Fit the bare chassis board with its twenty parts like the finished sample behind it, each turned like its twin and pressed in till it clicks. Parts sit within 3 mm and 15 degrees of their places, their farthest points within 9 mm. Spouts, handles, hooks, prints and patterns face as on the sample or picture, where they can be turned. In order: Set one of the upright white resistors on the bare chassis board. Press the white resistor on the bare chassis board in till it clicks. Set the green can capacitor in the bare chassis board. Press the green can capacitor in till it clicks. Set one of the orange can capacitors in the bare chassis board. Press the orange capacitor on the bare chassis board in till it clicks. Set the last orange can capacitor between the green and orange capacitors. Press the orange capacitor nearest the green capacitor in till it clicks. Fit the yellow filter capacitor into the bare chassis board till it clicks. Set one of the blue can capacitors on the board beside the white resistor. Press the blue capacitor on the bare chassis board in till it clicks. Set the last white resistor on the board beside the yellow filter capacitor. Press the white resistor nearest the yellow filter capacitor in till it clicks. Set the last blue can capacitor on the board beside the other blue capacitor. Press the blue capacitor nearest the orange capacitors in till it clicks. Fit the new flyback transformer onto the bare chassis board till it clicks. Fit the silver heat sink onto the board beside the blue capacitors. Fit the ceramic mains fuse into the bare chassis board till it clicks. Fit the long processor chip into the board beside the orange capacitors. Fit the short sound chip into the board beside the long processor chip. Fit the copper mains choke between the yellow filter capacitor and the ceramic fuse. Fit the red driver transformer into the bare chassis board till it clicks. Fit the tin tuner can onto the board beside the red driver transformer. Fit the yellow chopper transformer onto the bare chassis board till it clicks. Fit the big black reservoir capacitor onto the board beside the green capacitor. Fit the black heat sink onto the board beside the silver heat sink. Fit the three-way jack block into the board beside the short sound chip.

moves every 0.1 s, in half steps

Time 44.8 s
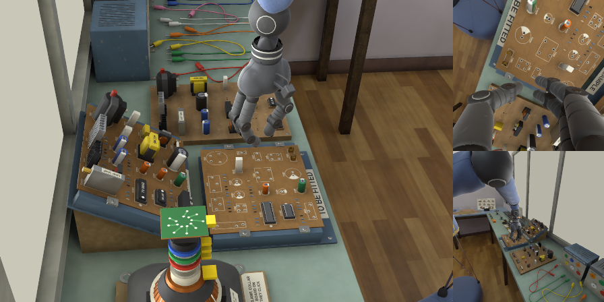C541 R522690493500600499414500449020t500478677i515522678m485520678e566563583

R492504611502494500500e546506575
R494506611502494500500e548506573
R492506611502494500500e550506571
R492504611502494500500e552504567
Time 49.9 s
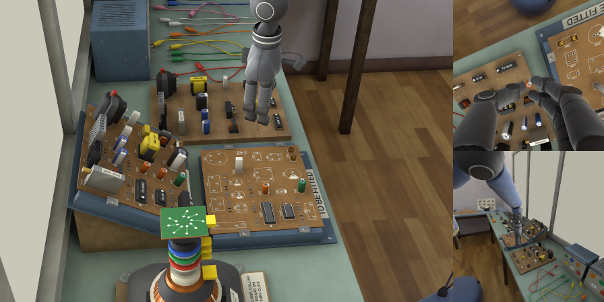C541 R524692506500600501473501404003t500486677i515514679m485510678e571558590

R519492375498444498500e451490413
R517492377498444500500e455490408
R517492377498444500500e456492402
R519492379500446500500e460492402
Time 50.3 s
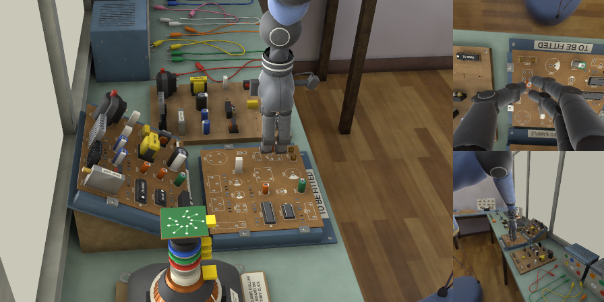C541 R527691482500600500511500401003t500486677i515514679m485510678e561555569

R517494387500450500500e467494408
R514500401498458500500e473500419
R510510431498476500500
R508518461498490500500
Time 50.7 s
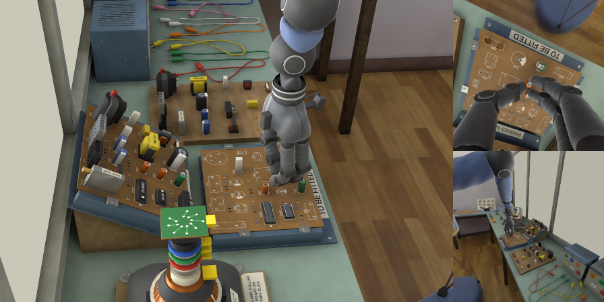C541 R531691459500600501545500411003t500486677i515514679m485510678e555554550

R505514484
hold
R502498498
hold
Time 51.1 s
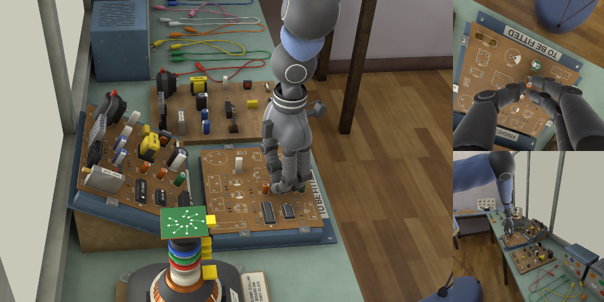C541 R531694456500600500547500412003t500486677i515514679m485510678e554556548

hold
R500502498
R500504500
R502506500
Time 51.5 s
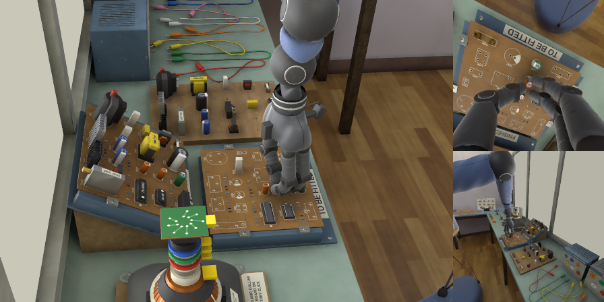C541 R531695456500600500547500412003t500486677i515514679m485510678e554556548

R502506498
R502506498
R502504498
hold
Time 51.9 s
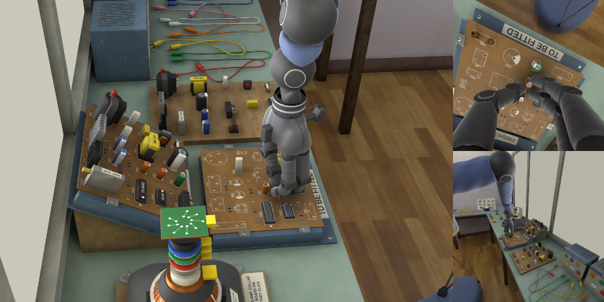C541 R531696456500600500547500412003t500486677i515514679m485510678e553557548

hold
hold
Rt500501500i500498500
Rt500501500i500499500
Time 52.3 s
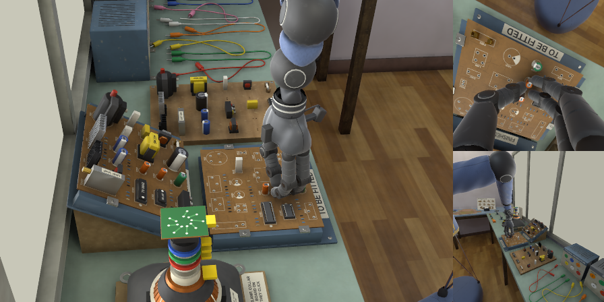C541 R531696456500600500547500412004t500486677i515514679m485510678e553557548

Rt500499500i500501500m500502500
Rt500497500i500503500m500503500
Rt500496499i500504499m500505500
Rt500494499i500506499m500508500
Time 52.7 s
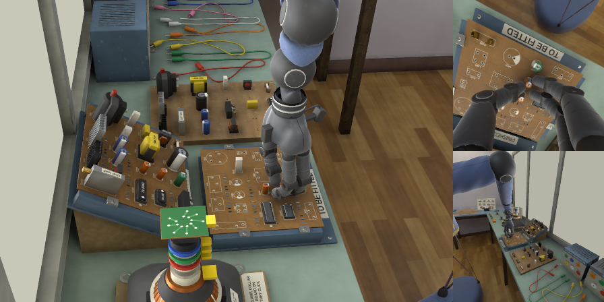C541 R531696456500600500547500412011t500482677i515517678m485514678e553557548

Rt500496500i500504500
Ri500502500
hold
hold
R502500498
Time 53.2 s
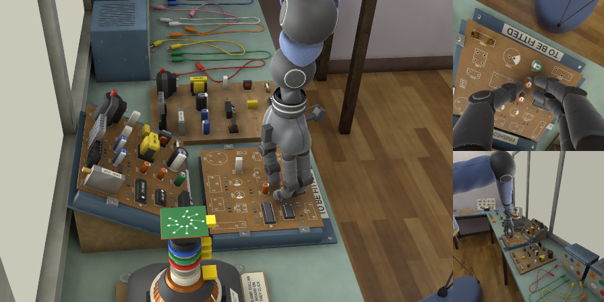C541 R531696456500600500547500412018t500479677i515520678m485519678e553557548

hold
hold
R500496498
R502492498
R502486498
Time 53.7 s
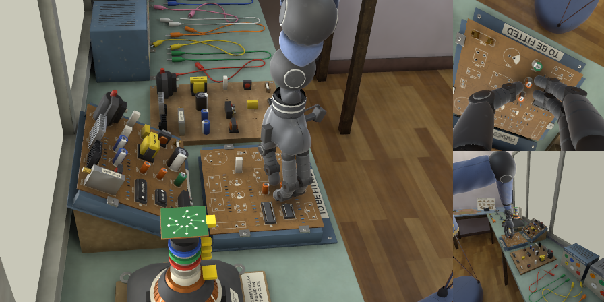C541 R531696456500600500547500412018t500479677i515520678m485519678e553557548

R500480500500498500500
R498478500500496500500
R496480500502492500500
R490486503502486500500e504484498
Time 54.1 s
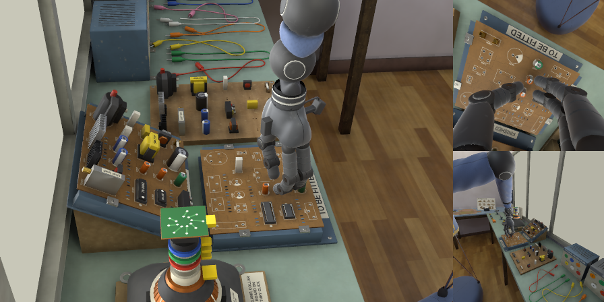C541 R530692456500600500550500413018t500479677i515520678m485519678e554555549

R486492505500484500500
R488496507500486500500
R492502504500490500500
R498506498
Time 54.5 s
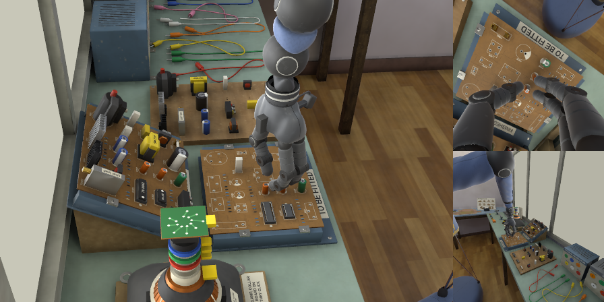C541 R528691457500600500558500418018t500479677i515520678m485519678e555553549

R502510496500498502500
R504514496500496502500
R504518496
R502522498502496500500
